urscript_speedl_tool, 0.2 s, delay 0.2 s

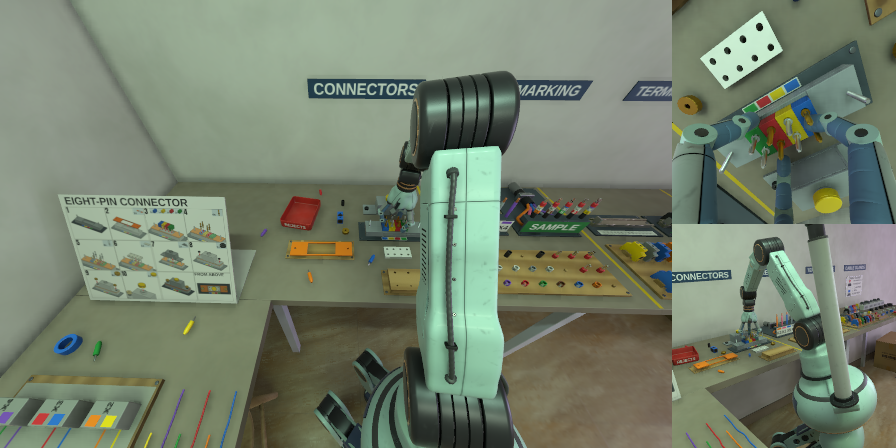R 211 555 565, -2 100 1, -48 -2 88, 60, tips 0 -40 147, 30 17 144, -35 20 146. Base. Head -45 45. Camera 609, 0 71 71, 100 0 0

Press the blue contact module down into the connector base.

speedl(in_tool([0.003, 0.000, -0.010, 0.00, 0.00, 0.00]), a=5)
rq_move(129)
set_thumb([0.000, 0.000, 0.000])
set_index([0.020, 0.014, 0.002])
set_middle([0.000, 0.000, 0.000])
set_base([0.000, 0.000, 0.00])
set_head([0.00, 0.00])
